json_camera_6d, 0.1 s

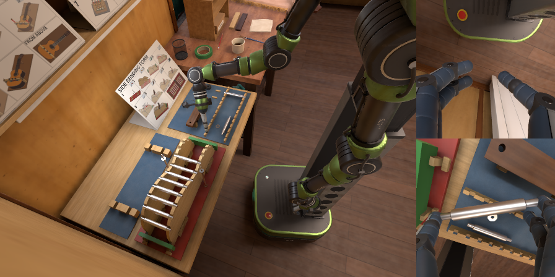R -18 -99 1206, 10 55 83, -14 -82 56, 118, tips 0 -69 147, 12 72 147, -12 60 151. L 455 346 1147, 10 56 82, 99 2 -14, 34, tips 0 26 146, 12 -25 147, -12 -25 147. Base. Camera 1846, -10 -55 -83
{"right": {"position": [-0.018, -0.099, 1.206], "rotation": [-0.985, 0.170, 0.006, -0.137, -0.816, 0.562], "gripper": 0.118, "thumb": [0.000, -0.069, 0.147], "index": [0.012, 0.072, 0.147], "middle": [-0.012, 0.060, 0.151]}, "left": {"position": [0.455, 0.346, 1.147], "rotation": [0.094, -0.830, 0.549, 0.990, 0.021, -0.139], "gripper": 0.034, "thumb": [0.000, 0.026, 0.146], "index": [0.012, -0.025, 0.147], "middle": [-0.012, -0.025, 0.147]}, "base": [0.000, 0.000, 0.000]}

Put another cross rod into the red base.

{"right": {"position": [-0.025, -0.080, 1.175], "rotation": [-0.932, 0.343, -0.115, -0.347, -0.759, 0.551], "gripper": 0.103, "thumb": [0.000, -0.060, 0.150], "index": [0.012, 0.058, 0.151], "middle": [-0.012, 0.060, 0.151]}, "left": {"position": [0.455, 0.346, 1.147], "rotation": [0.094, -0.830, 0.549, 0.990, 0.021, -0.138], "gripper": 0.034, "thumb": [0.000, 0.026, 0.146], "index": [0.012, -0.025, 0.147], "middle": [-0.012, -0.025, 0.147]}, "base": [0.000, 0.000, 0.000]}
